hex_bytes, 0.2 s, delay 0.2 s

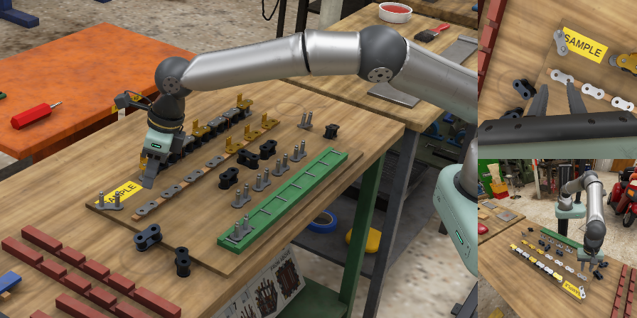R -115 781 1200, -20 98 0, 9 2 100, 30. Camera 887, 4 52 85, 100 -8 0

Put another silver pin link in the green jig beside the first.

8C785B8DD815849759BAD
